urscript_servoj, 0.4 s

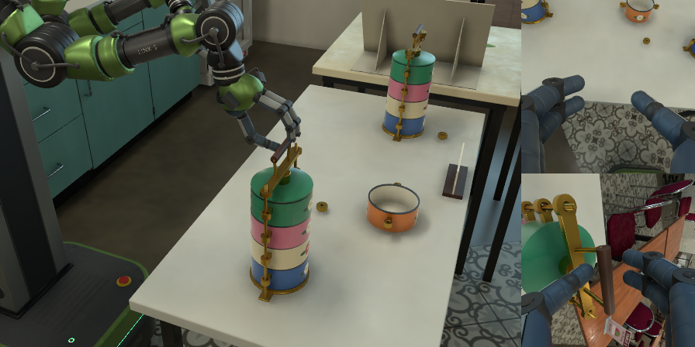R joints -14 38 71 -4 -100 13, 787 -86 319, 77 -3 -64, 64 1 77, 28, tips 0 -23 145, 12 23 147, -12 22 146. L joints 35 -16 130 59 -97 54, 461 301 295, 74 0 -67, 0 -100 0, 46, tips 0 32 145, 12 -31 146, -12 -31 146. Torso joints 712. Base. Camera 1108 -940 842, -33 77 -55, 92 39 0
servoj([-0.2392, 0.6612, 1.2428, -0.0719, -1.7389, 0.2333]) # right
rq_move(198) # right
set_thumb([0.000, -0.023, 0.145]) # right
set_index([0.012, 0.023, 0.147]) # right
set_middle([-0.012, 0.022, 0.146]) # right
servoj([0.6152, -0.2824, 2.2654, 1.0348, -1.6926, 0.9338]) # left
rq_move(163) # left
set_thumb([0.000, 0.032, 0.145]) # left
set_index([0.012, -0.031, 0.146]) # left
set_middle([-0.012, -0.031, 0.146]) # left
set_torso([0.712])
set_base([0.000, 0.000, 0.0000])

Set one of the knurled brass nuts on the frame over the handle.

servoj([-0.2006, 0.5616, 1.5415, 0.0376, -1.8958, 0.3386]) # right
set_middle([-0.012, 0.022, 0.147]) # right
servoj([0.6150, -0.2829, 2.2663, 1.0349, -1.6926, 0.9344]) # left
rq_move(162) # left
set_base([0.000, 0.000, -0.0001])
